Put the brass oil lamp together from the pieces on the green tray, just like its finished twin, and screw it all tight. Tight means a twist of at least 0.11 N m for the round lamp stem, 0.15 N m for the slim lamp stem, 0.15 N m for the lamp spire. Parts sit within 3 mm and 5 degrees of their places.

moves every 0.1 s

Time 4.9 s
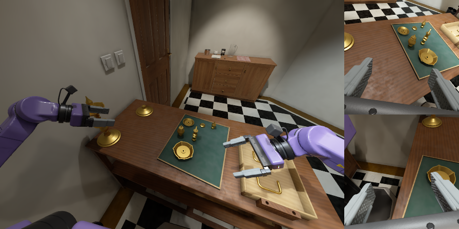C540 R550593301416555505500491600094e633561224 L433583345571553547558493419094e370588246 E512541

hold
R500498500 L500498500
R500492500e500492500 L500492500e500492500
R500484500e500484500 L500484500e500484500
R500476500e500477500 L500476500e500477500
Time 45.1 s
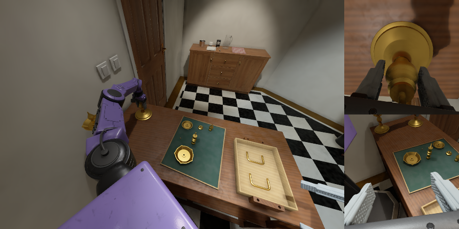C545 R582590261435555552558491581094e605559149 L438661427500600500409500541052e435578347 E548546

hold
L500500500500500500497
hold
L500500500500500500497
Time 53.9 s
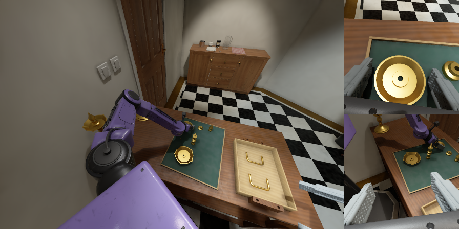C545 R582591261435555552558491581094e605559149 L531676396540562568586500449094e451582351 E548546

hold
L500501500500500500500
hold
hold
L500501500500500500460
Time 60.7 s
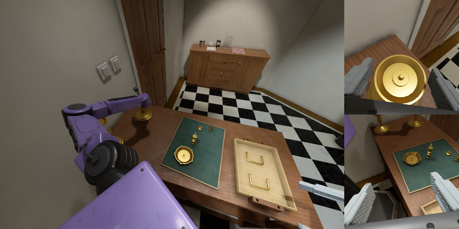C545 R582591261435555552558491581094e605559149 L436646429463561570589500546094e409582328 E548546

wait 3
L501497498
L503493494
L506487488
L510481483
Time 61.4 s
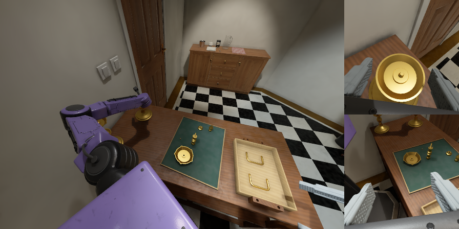C546 R582591261435555552558491581094e605559149 L437643427464561570589500546094e408582326 E548546

L514477476499500499500
L520475471497499498500
L526479467494499496500
L533484464492498495500
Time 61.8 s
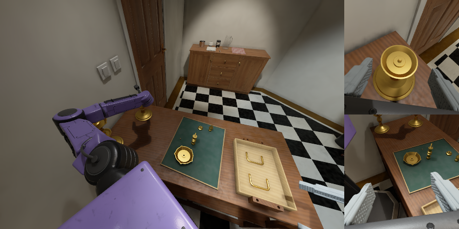C545 R582591261435555552558491581094e605559149 L443636418464563569589499547094e404583322 E548546

L542491461490498493500
L549496458488498492500
L556501457486498491500
L560503456486497491500
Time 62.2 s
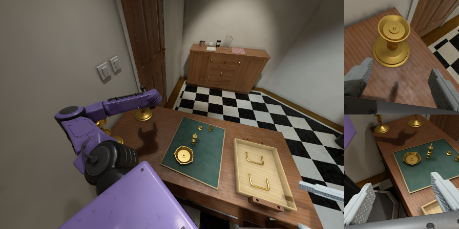C545 R582591261435555552558491581094e605559149 L461633402470576557587497549094e407582326 E548546

L563504457486497491500
L563504458486497491500
L564504459486498491500
L565505459485498491500
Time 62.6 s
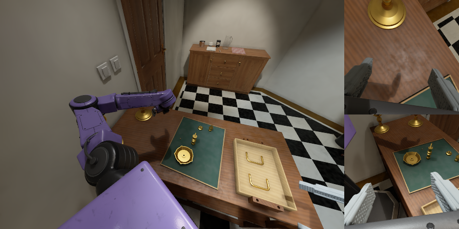C545 R582591261435555552558491581094e605559149 L484634386478588543585496553094e417576336 E548546

L566507460485497491500
L566507461485497491500e545481526
L566509461486497491500e548488523
L565511461486497491500
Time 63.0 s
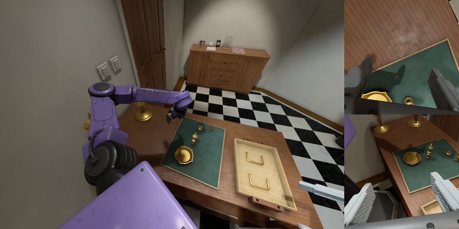C545 R582592261435555552558491581094e605559149 L508637372486596526583497556094e434569347 E548546

L563514462485497491500
L559515464485497491500
L551515469487498492500
L541514475489498493500
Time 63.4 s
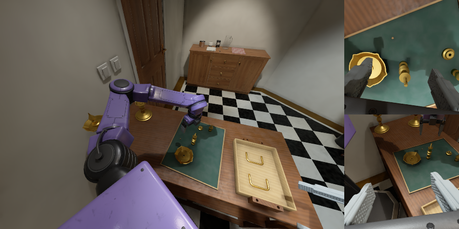C545 R582592261435555552558491581094e605559149 L529642359495600508580499560094e450569352 E548546

L528511483492498495500
L517508489494499496500
L508504495
hold
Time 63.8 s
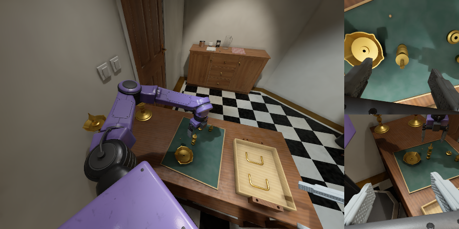C545 R582592261435555552558491581094e605559149 L537646354499600500579500561094e456571352 E548546

L501500500
hold
hold
L500505500500499500464
L500512500
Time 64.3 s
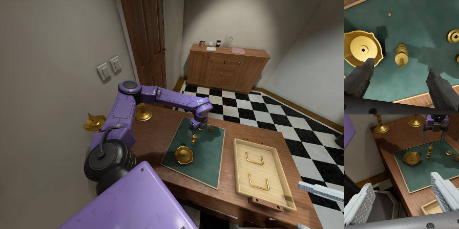C545 R582592261435555552558491581094e605559149 L537647354500600500579500561073e456571352 E548546

L500523500500500500500
L500533500
L500539500
L500541500
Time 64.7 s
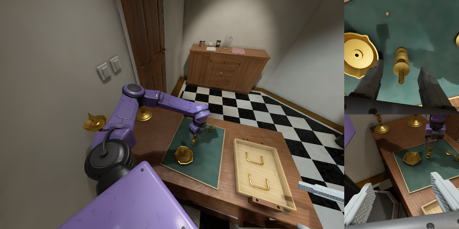C545 R582592261435555552558491581094e605559149 L537657355500600500579500561058e458575353 E548546

L500536499
L500529499
L500519500
L499510500
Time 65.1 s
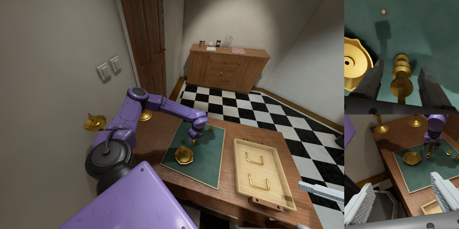C545 R582592261435555552558491581094e605559149 L537668354500600500579500561058e461579352 E548546

L500504500
hold
hold
hold
L500499500500500500460
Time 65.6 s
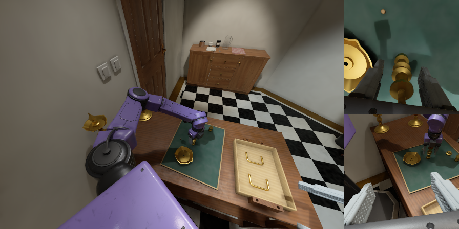C545 R582592261435555552558491581094e605559149 L537669354500600500579500561058e461580353 E548546

L500500500500500500460
L500500500500500500460
L500500500500500500471
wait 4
L500498500
L500494500
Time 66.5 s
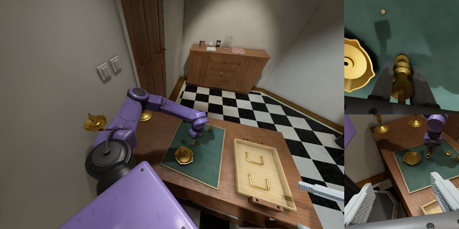C545 R582592261435555552558491581094e605559149 L537669354500600500579500561029e461580352 E548546

L500488500
L500482500
L499476500500499500500
L498472501500498500500
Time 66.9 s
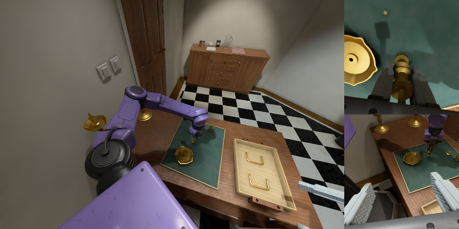C546 R582592261435555552558491581094e605559149 L537664354500600500579500561029e459578353 E548546

L494469504500494500500
L488468509500489500500
L478466517500481500500
L468465524500475500500
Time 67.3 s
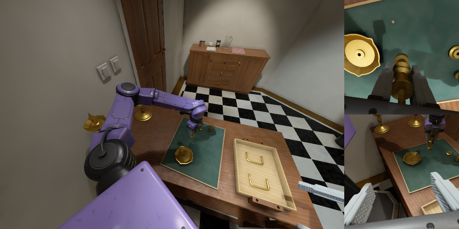C546 R582592261435555552558491581094e605559149 L532651359500600500567500574029e453573352 E548546

L458466532500471500500
L451469537500470500500
L447473540500469501500
L445476542500469501500
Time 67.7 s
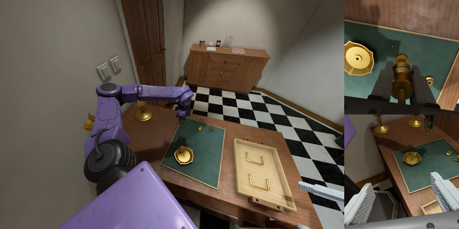C546 R582592261435555552558491581094e605559149 L514640372500600500535500594029e437571348 E548546

L444479543500468501500
L443481544500468500500
L443483544500468500500
L442484544500468501500
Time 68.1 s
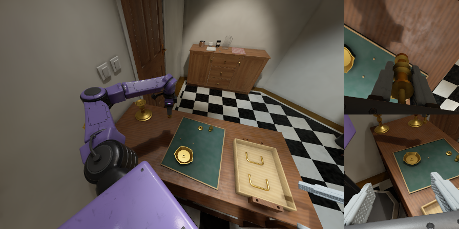C546 R582592261435555552558491581094e605559149 L494633388501600500495500600029e425572342 E548546

L442486545500468501500
L441488545500468501500
L441490545500469501500
L441491545500469501500
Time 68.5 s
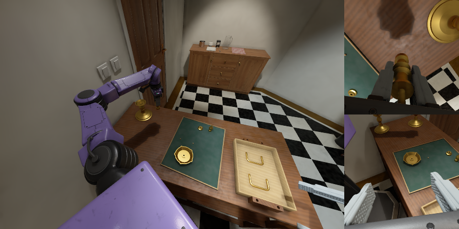C546 R582592261435555552558491581094e605559149 L472629404500600499456501590029e420573339 E548546

L442493544500468500500
L443494543501468501500
L446496541501468501500
L451497538501469501500e518497512
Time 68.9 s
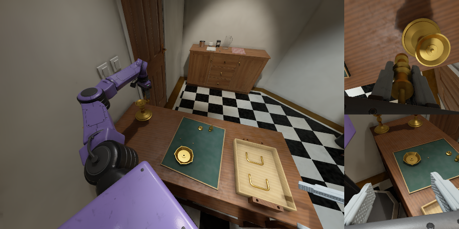C546 R582592261435555552558491581094e605559149 L452627420501600499424501565029e423572340 E548546

L458499532501471501500e521498513
L466500526501475501500e522499513
L476499518501482501500
L485499511501488501500
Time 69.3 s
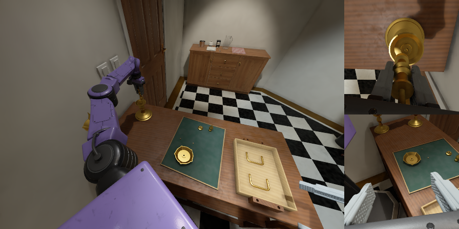C546 R582591261435555552558491581094e605559149 L440627429501600500409501541029e431571345 E548546

L493499506
L497499502
hold
hold
L499503496
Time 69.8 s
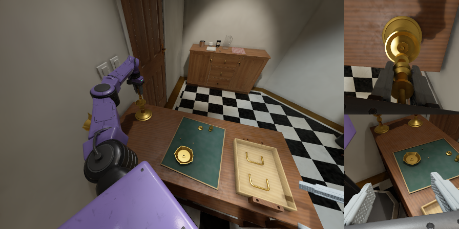C546 R582592261435555552558491581094e605559149 L439627430500600500408500538029e432571346 E548546

L497507492
L496510490
L497510491
L498509494
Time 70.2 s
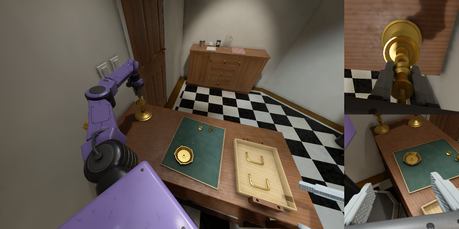C546 R582591261435555552558491581094e605559149 L438630427500600500408500538029e428572344 E548546

L499508497
L501507499
L501507500
L500506500
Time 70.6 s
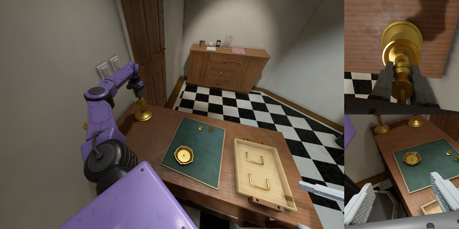C546 R582592261435555552558491581094e605559149 L438634426500600500408500538029e427573343 E548546

L500504500
hold
hold
hold
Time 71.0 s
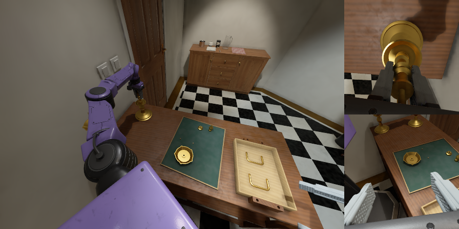C545 R582592261435555552558491581094e605559149 L438635427500600500408500538029e427573343 E548546

L500500500500523500500
L500500500500546500500
L500500499500562500500
L500500499500565500500
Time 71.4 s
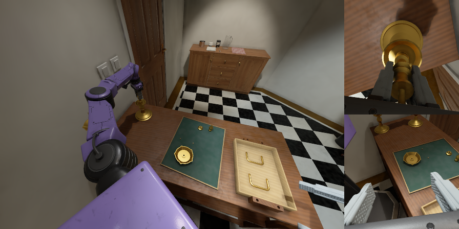C545 R582592261435555552558491581094e605559149 L438635427500600500442500582029e427573344 E548546

L500500500500565500500
L500500500500565500500
L500500500500565500500
L500500500500565500500
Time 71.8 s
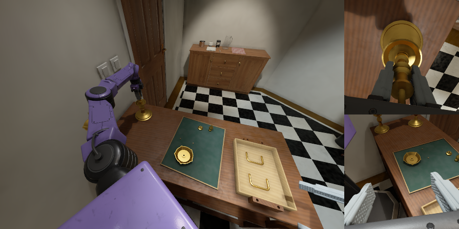C545 R582592261435555552558491581094e605559149 L438635427500600500522500598029e428573344 E548546

L499500500500566500500
L499500500500566500500
L499500500500566500500
L499500500500565500500
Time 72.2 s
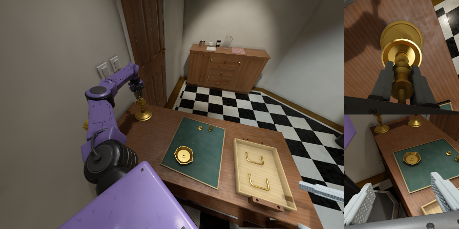C545 R582592261435555552558491581094e605559149 L438635427500600500587500549029e428572344 E548546

L500500500500565500500
L500500500501565500500
L500500500501565500500
L500500500500565500500
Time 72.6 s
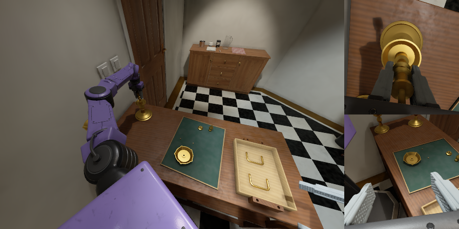C545 R582592261435555552558491581094e605559149 L438635426500600500595500468029e427572343 E548546

L499500500500566500500
L500500500500566500500
L500500500500566500500
L500500500500565500500
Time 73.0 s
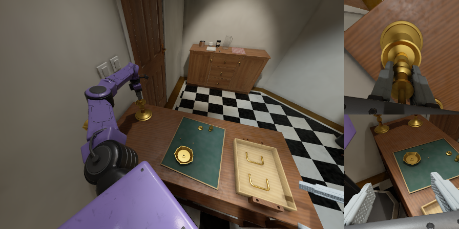C545 R582592261435555552558491581094e605559149 L438635426500600500539500408029e428572344 E548546

L500500500500565500500
L500500500500565500500
L500500500500565500500e499503500
L500500500500562500500
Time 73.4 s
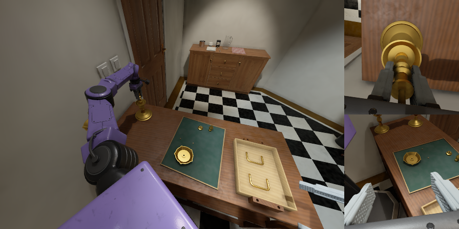C545 R582591261435555552558491581094e605559149 L438635427500600500458500409029e428571344 E548546

L500500500500542500500
L500500500500520500500
hold
L500500500500501500500
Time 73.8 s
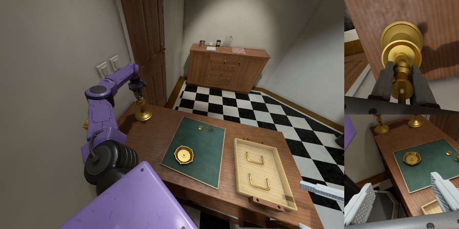C545 R582591261435555552558491581094e605559149 L438634427500600500435500424029e428572344 E548546

hold
hold
L500501500500500500514
L500501500500500500511
hold
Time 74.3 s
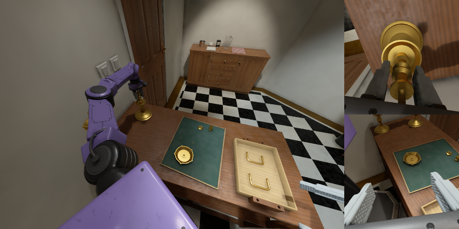C545 R582591261435555552558491581094e605559149 L438635427500600500435500424040e428572344 E548546

hold
L500500499500496500500
L500499499500477500500
L500499500500455500500
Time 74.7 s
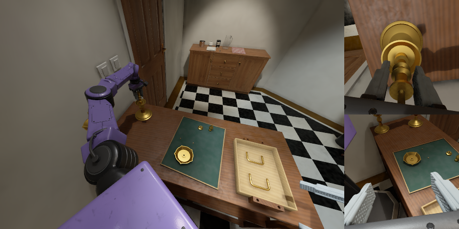C545 R582591261435555552558491581094e605559149 L438635427500600500449500414040e428572344 E548546

L500500500500440500500
L500500500500435500500
L500500500500435500500
L500499500500435500500
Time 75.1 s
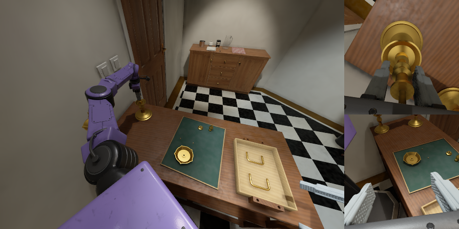C545 R582591261435555552558491581094e605559149 L438635427500600500528500404040e428572344 E548546

L500500500500435500500
L500500500500434500500
L500500500500434500500
L501499500500435500500
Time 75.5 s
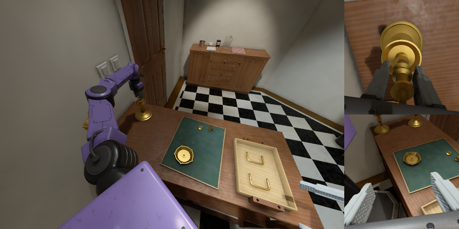C545 R582591261435555552558491581094e605559149 L438635427500600500585499448040e428572344 E548546

L500500499500435500500
L500500499500435500500
L500500500500434501500
L500499500500434501500
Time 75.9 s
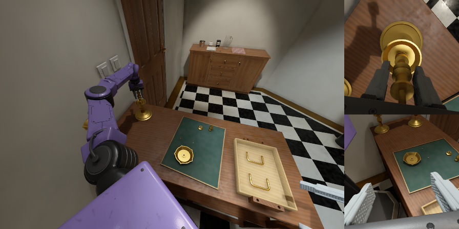C545 R582591261435555552558491581094e605559149 L438635427500600500592500538040e428572344 E548546

L500500500500435500500
L500500500500435500500
L500500500500435500500
L500499499500434500500
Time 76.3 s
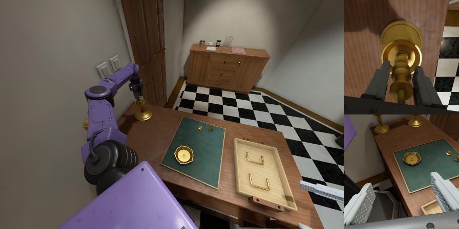C545 R582591261435555552558491581094e605559149 L438635427500600500534500594040e428572344 E548546

L500500499500435500500
L500500500500435500500
L500500500500435500500
L500500500500434500500
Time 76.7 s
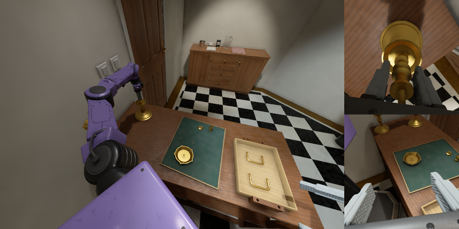C545 R582591261435555552558491581094e605559149 L438635427500600500453500588040e427572343 E548546

L500500500500434500500
L500500500500438500500
L500499500500458500500
hold
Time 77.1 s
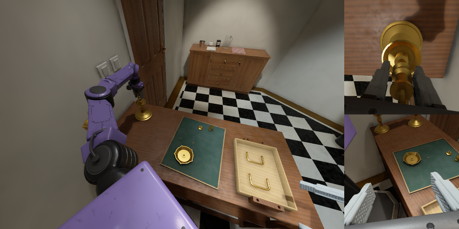C545 R582591261435555552558491581094e605559149 L438634427500600500408500539040e428572344 E548546

hold
hold
L500500499500500499460
hold
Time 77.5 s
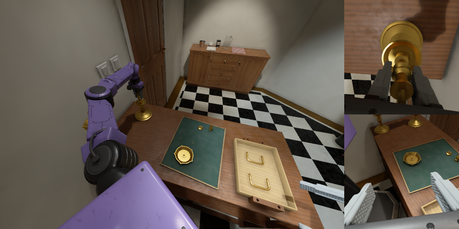C545 R582591261435555552558491581094e605559149 L438634427500600500407500538029e427572343 E548546

hold
L500500500
L500500500500504500500
L500500500500523500500
L500500500500545500500
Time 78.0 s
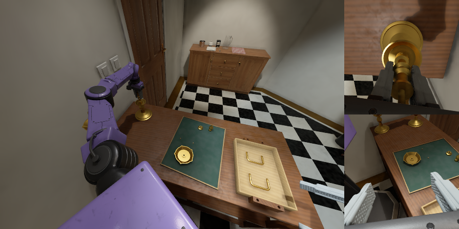C545 R582591261435555552558491581094e605559149 L438634427500600500411500546029e427572344 E548546

L500500500500560500500
L500500500500565500500
L500500500500565500500
L500500500500565500500
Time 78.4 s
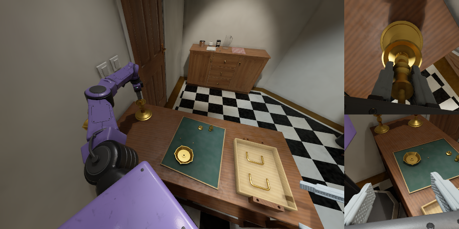C545 R582591261435555552558491581094e605559149 L438634427500600500470500595029e427571344 E548546

L500500500500565500500
L500500500500566500500
L500500500500566500500
L500500500500566500500
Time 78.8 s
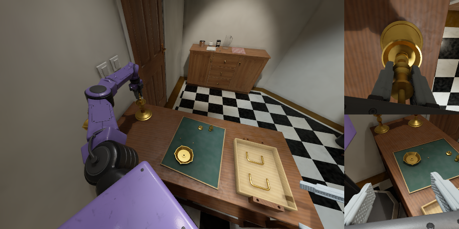C545 R582591261435555552558491581094e605559149 L438634427500600500542500591029e428571344 E548546

L500500500500565500500
L500500500500565500500
L500500500500565500500
L500500500500566500500
